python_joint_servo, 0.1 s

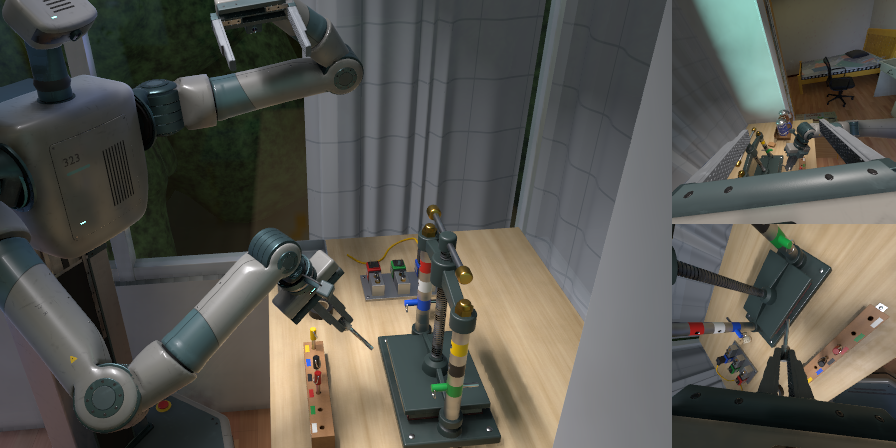R joints 53 11 -53 102 -127 88 93, 619 99 965, 23 49 -84, -36 -76 -54, 12. L joints 93 48 -15 138 -82 97 45, 428 184 1446, 69 -61 -40, -69 -72 -9, 128. Torso joints 752. Camera 1070 -727 1756, -42 75 -52, 88 48 -1
right.servo_j([0.934, 0.199, -0.920, 1.781, -2.208, 1.530, 1.630])
right.gripper.move(0.012)
left.servo_j([1.629, 0.832, -0.266, 2.404, -1.436, 1.696, 0.785])
left.gripper.move(0.128)
torso.move(0.752)

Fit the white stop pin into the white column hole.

right.servo_j([0.984, 0.156, -1.062, 1.806, -2.318, 1.454, 1.392])
right.gripper.move(0.000)
